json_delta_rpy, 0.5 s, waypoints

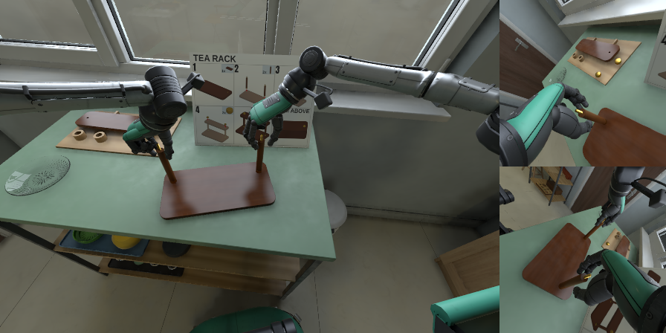R 526 -142 134, 0 -1 -100, 2 100 -1, 26, tips 15 26 124, 24 67 125, 6 67 126, -10 40 66, -21 39 60. L 532 126 136, 1 -1 -100, -59 -81 0, 27, tips 15 -26 125, 24 -67 125, 7 -67 125, -10 -40 66, -22 -39 59. Base. Head -11 41. Camera 136 -17 492, 65 -15 -75, -20 -98 2

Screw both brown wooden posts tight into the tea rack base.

{"right": {"position": {"x": 1.1, "y": 2.8, "z": 0.0}, "rotation": {"roll": 0.4, "pitch": 0.1, "yaw": 48.0}, "thumb": {"thumb_x": 0.0, "thumb_y": 0.1, "thumb_z": 0.0}, "middle": {"middle_x": 0.0, "middle_y": -0.1, "middle_z": 0.0}, "little": {"little_x": 0.4, "little_y": 0.3, "little_z": -0.7}}, "left": {"position": {"x": 0.1, "y": -0.8, "z": -2.0}, "rotation": {"roll": 0.6, "pitch": 0.7, "yaw": 48.2}, "thumb": {"thumb_x": 0.2, "thumb_y": -0.4, "thumb_z": -0.5}, "index": {"index_x": -0.1, "index_y": -0.7, "index_z": -0.1}, "middle": {"middle_x": 0.0, "middle_y": -0.3, "middle_z": 0.1}, "ring": {"ring_x": 0.0, "ring_y": 0.5, "ring_z": -0.2}, "little": {"little_x": 0.2, "little_y": 0.1, "little_z": 0.2}}, "base": {"forward": 0.0, "left": 0.1, "turn_left": 0.0}}
